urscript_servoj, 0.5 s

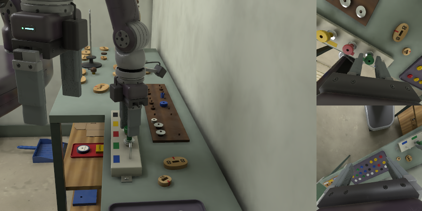R joints 5 -6 21 113 0 52 -5, 353 -216 264, 0 0 -100, 0 100 0, 94. L joints -18 19 35 105 0 21 -123, 376 88 78, 0 0 -100, 64 -77 0, 36. Torso joints 682. Base. Camera 572 -602 442, -17 91 -39, 98 20 5
servoj([0.0913, -0.0987, 0.3610, 1.9723, 0.0003, 0.9084, -0.0915]) # right
rq_move(0) # right
servoj([-0.3092, 0.3242, 0.6180, 1.8252, -0.0028, 0.3715, -2.1397]) # left
rq_move(156) # left
set_torso([0.682])
set_base([0.000, 0.000, 0.0000])

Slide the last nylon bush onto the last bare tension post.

servoj([-0.2851, 0.2579, 0.5780, 1.8548, 0.0064, 0.4575, -1.8331]) # left
rq_move(186) # left
set_base([0.000, 0.000, -0.0001])
